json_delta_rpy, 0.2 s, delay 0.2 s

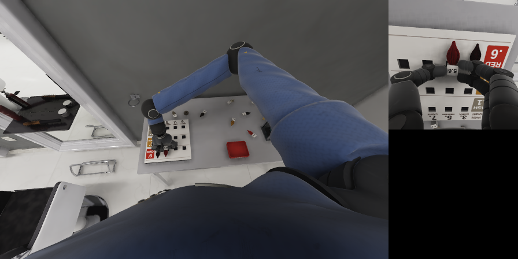R 485 124 861, -1 4 -100, 7 100 4, 20, tips 0 -23 158, 15 18 160, -15 19 160. Base. Head -9 59. Camera 124 -10 1661, 51 -8 -86, -15 -99 0

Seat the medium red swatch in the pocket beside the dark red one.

{"arm": {"position": {"x": -0.2, "y": 0.9, "z": -0.5}, "grip": 0.03}}
